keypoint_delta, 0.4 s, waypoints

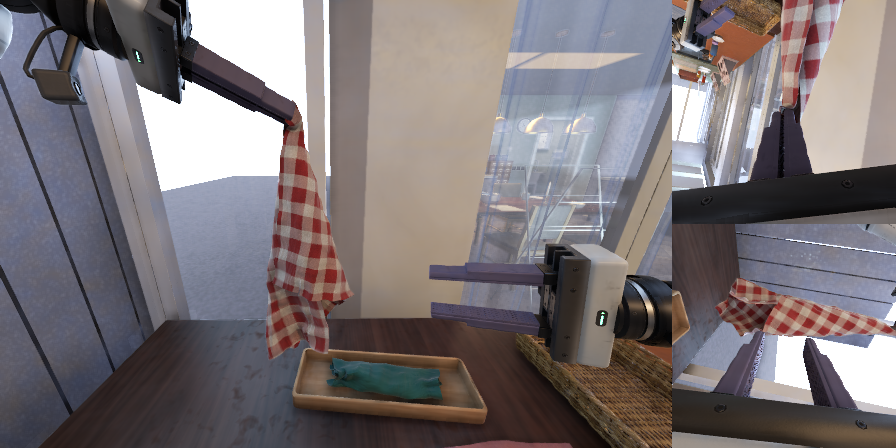R 145 184 271, -91 15 38, -14 -99 5, 49. L -72 -57 341, 83 39 40, -53 32 78, 2. Base. Head 0 17. Camera 574, 0 30 95, 100 0 0

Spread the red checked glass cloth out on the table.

L500500500498501503502498496 B500500500 E500501
